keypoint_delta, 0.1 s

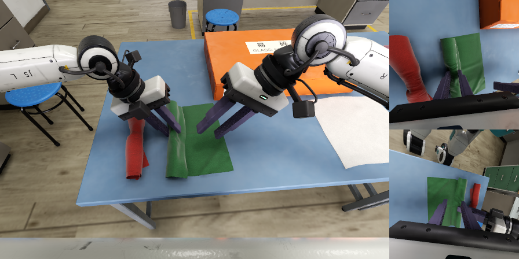R 38 360 250, -55 83 -5, -83 -55 -7, 43. L -65 427 298, 41 91 3, 91 -41 8, 24. Base. Head 0 55. Camera 458, 0 82 57, 100 0 0

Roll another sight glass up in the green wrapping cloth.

R482499506504501500503503500 L482505498521482501541485503 B500500500
